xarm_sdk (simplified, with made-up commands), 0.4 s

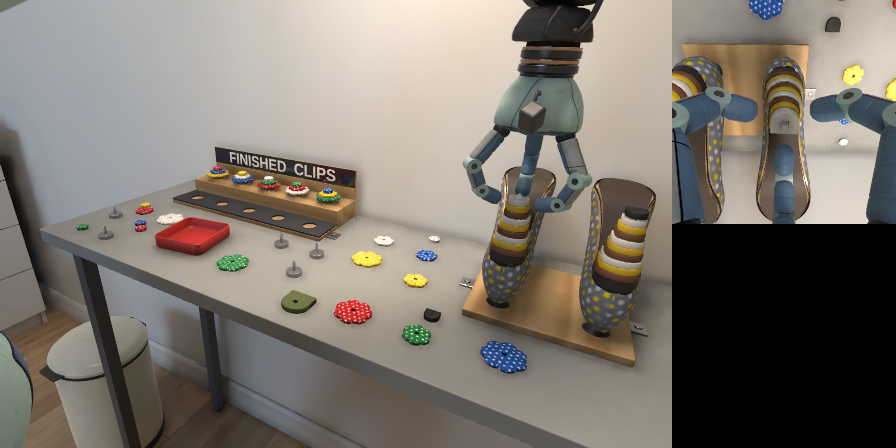R 445 -477 965, 0 0 -100, 51 86 0, 47, tips 0 -31 132, 27 15 133, -27 16 133. Base. Camera -83 -496 1136, 81 42 -40, 47 -88 2
arm.set_servo_cartesian([444.8, -477.1, 965.1, 179.8, -0.1, 149.1])
arm.set_gripper_position(280)
arm.move_thumb(0.0, -31.4, 132.5)
arm.move_index(27.2, 15.4, 132.6)
arm.move_middle(-27.4, 15.9, 133.0)
base.move(0.0, 0.0, 0.0)

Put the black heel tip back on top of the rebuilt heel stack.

arm.set_servo_cartesian([430.2, -458.5, 975.6, 179.7, -0.2, 149.1])
arm.set_gripper_position(218)
arm.move_thumb(0.0, -26.5, 132.5)
arm.move_index(23.2, 13.4, 132.6)
arm.move_middle(-22.0, 12.9, 133.0)
base.move(-0.1, 0.0, 0.0)
